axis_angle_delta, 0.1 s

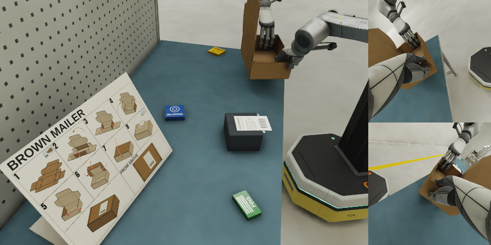R 527 -166 975, 0 -4 -100, 6 100 -4, 5, tips 24 80 122, 29 101 132, 6 100 141, -17 99 134. L 540 160 975, 0 2 -100, 4 100 2, 7, tips 27 -89 115, 30 -111 131, 6 -113 140, -19 -115 131. Base. Camera 1052 1084 1540, -9 -77 -63, -99 11 0

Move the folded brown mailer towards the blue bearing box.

right position: -0.1 -0.2 0.0; rotation: 0.97 -0.23 -0.06 0.8; gripper: 0.0; thumb: 0.2 1.2 -0.9; index: 0.0 -1.1 0.1; middle: 0.0 -0.6 0.0; ring: 0.1 -0.6 0.1
left position: 0.1 0.3 0.0; rotation: 0.21 0.21 0.95 0.8; gripper: 0.0; thumb: 0.2 -0.6 -0.6; index: -0.1 0.7 0.2; middle: 0.0 0.6 0.1; ring: 0.2 0.7 0.2
base: 0.2 0.8 -0.7
